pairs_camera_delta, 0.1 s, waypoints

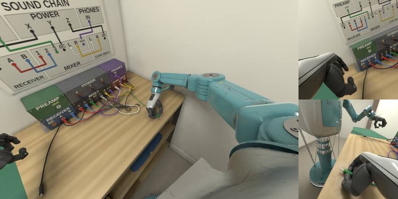R 48 101 627, 34 89 31, -77 45 -45, 0, tips 19 37 105, 19 57 106, 6 43 71. L -445 164 388, 3 29 96, 76 62 -21, 12, tips 17 -28 107, 17 -66 108, 6 -44 74. Base. Head -33 45. Camera 510, 0 -71 -71

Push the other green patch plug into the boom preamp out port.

R: position x=+1 y=-6 z=-6 rotation rx=-0.2 ry=-0.5 rz=-0.6 grip=+1 thumb thumb_x=+3 thumb_y=+25 thumb_z=-18 index index_x=+6 index_y=-23 index_z=-18 middle middle_x=+0 middle_y=+0 middle_z=-4 | L: position x=+1 y=+0 z=+0 rotation rx=-0.1 ry=+0.2 rz=+0.6 grip=-1 thumb thumb_x=-1 thumb_y=+1 thumb_z=+0 index index_x=+0 index_y=+0 index_z=+0 middle middle_x=+0 middle_y=+0 middle_z=+0 | base forward=+0 left=+0 turn_left=+0.0 | head pan=-0.1 tilt=+0.0
